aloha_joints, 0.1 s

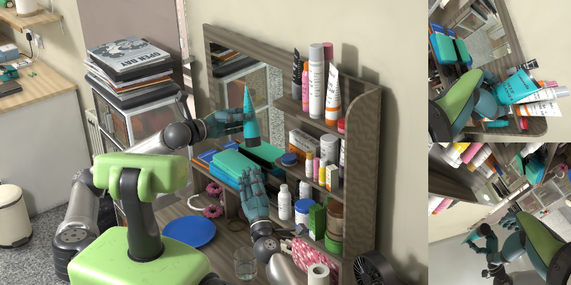R joints 30 20 -43 115 132 14 68, 543 12 480, 24 38 89, 80 44 -41, 76, tips 15 1 124, 21 92 125, 4 92 125, -12 93 122, -28 94 107. L joints 83 40 -55 113 36 -61 156, 623 61 617, 53 -84 6, -81 -49 31, 47, tips 16 -15 124, 21 -77 125, 4 -76 125, -13 -74 121, -27 -72 109. Camera -753 -748 1413, 73 49 -48, 52 -85 -9
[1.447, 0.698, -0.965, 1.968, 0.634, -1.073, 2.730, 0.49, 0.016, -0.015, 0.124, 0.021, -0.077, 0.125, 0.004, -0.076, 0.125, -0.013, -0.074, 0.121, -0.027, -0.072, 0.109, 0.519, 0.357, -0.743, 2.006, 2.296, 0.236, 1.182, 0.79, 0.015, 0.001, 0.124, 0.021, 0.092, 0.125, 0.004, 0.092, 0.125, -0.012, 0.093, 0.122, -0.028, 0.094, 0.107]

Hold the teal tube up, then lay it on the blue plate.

[1.344, 0.715, -0.873, 2.046, 0.676, -1.083, 2.735, 0.33, 0.018, -0.056, 0.111, 0.020, -0.052, 0.119, 0.004, -0.063, 0.121, -0.012, -0.069, 0.120, -0.027, -0.072, 0.109, 0.449, 0.256, -0.711, 1.986, 2.245, 0.262, 1.191, 0.79, 0.015, 0.001, 0.125, 0.021, 0.092, 0.125, 0.004, 0.092, 0.125, -0.012, 0.093, 0.122, -0.028, 0.095, 0.108]
